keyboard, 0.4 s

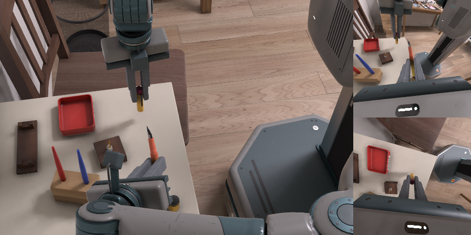R -82 883 755, 0 100 0, 96 0 27, 14. L -39 829 533, 26 56 79, 95 -30 -10, 13. Base. Camera 1787, 0 79 62, 100 0 0

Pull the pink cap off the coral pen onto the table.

R> f17 x14 L> x13
